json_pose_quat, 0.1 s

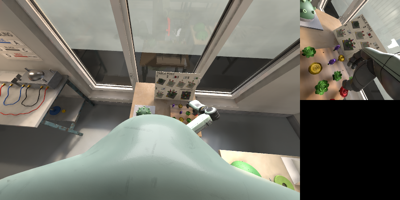R 480 -346 118, 11 -18 -98, 89 45 2, 52, tips 20 20 149, 31 92 150, 8 92 150, -14 49 80. Base. Camera 96 4 943, 49 3 -87, 6 -100 0
{"arm": {"position": [0.480, -0.346, 0.118], "rotation": [0.094, 0.523, 0.846, -0.046], "gripper": 0.052, "thumb": [0.020, 0.020, 0.149], "index": [0.031, 0.092, 0.150], "middle": [0.008, 0.092, 0.150], "ring": [-0.014, 0.049, 0.080]}, "base": [0.000, 0.000, 0.000]}

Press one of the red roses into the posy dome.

{"arm": {"position": [0.480, -0.389, 0.104], "rotation": [0.127, 0.472, 0.870, -0.062], "gripper": 0.053}}
